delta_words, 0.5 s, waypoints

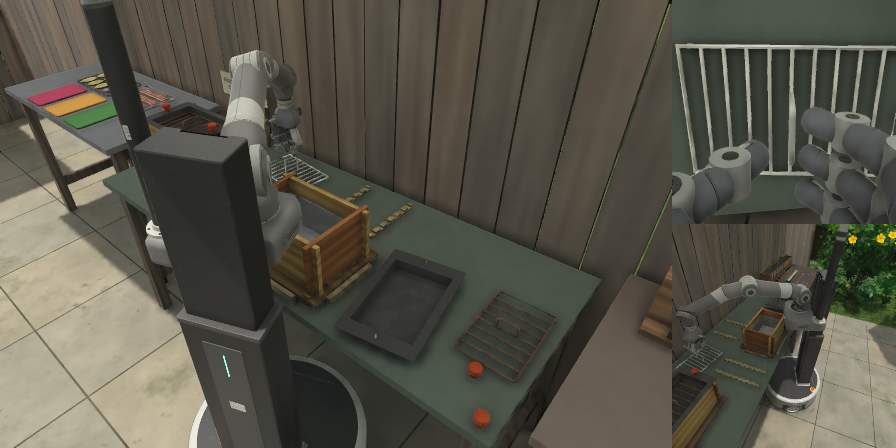R -216 889 1708, 0 100 -2, -61 1 79, 21, tips 0 -23 176, 30 21 178, 0 21 178, -30 21 178. Base. Camera 1016, -2 59 80, 100 4 0

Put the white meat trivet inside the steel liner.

R left 2 down 40 away 4 tipaway 1 ccw 3 open 1t500500500i500500500r500500500 B500500500
